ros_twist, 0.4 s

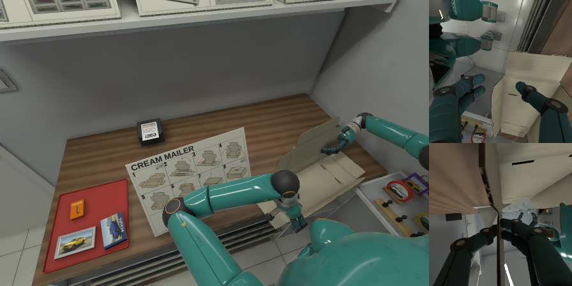R 479 -310 941, -18 93 -32, -98 -17 7, 0, tips 0 -8 143, 12 6 143, -12 6 144. L 260 -8 933, -12 -30 -95, 97 17 -18, 52, tips 0 35 146, 12 -34 146, -12 -34 147. Base. Camera 105 315 1605, 62 -20 -76, -30 -96 1

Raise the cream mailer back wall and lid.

right_twist: {linear: {x: 0.065, y: 0.018, z: -0.014}, angular: {x: -0.13, y: 0.64, z: -0.22}}
right_gripper: {position: 0.000}
right_thumb: {thumb_x: 0.000, thumb_y: -0.013, thumb_z: 0.009}
right_index: {index_x: 0.000, index_y: 0.014, index_z: 0.012}
right_middle: {middle_x: 0.000, middle_y: 0.009, middle_z: 0.008}
left_twist: {linear: {x: 0.000, y: 0.000, z: 0.000}, angular: {x: 0.00, y: 0.00, z: 0.00}}
left_gripper: {position: 0.053}
left_thumb: {thumb_x: 0.000, thumb_y: 0.000, thumb_z: 0.000}
left_index: {index_x: 0.000, index_y: 0.000, index_z: 0.000}
left_middle: {middle_x: 0.000, middle_y: 0.000, middle_z: 0.000}
cmd_vel: {linear: {x: 0.000, y: 0.000}, angular: {z: 0.000}}
